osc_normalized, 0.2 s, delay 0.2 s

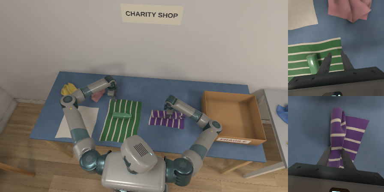R 598 -188 860, 8 0 -100, -100 -1 -8, 44. L 685 289 902, 0 0 -100, 100 0 0, 39. Base. Camera -100 -79 2245, 53 7 -85, 11 -99 -2

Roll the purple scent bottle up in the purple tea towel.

[-0.001, -0.001, 0.008, -0.001, -0.165, 0.001, 0.40, 0.000, 0.000, 0.000, 0.000, 0.000, 0.000, 0.39, 0.000, 0.000, 0.000]
